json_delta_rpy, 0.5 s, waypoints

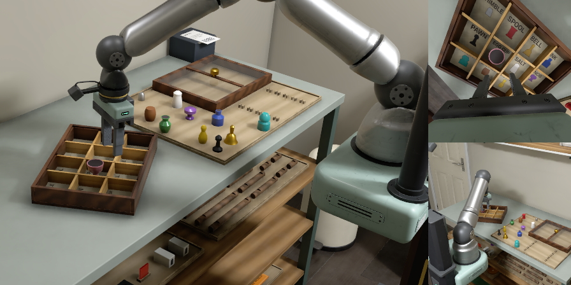R 551 376 87, 1 0 -100, 93 -36 1, 44. Camera -344 1392 834, 46 -75 -47, -83 -56 8

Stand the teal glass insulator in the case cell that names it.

{"arm": {"position": {"x": -60.5, "y": -190.5, "z": 3.8}, "rotation": {"roll": -0.1, "pitch": 0.6, "yaw": -12.7}}}
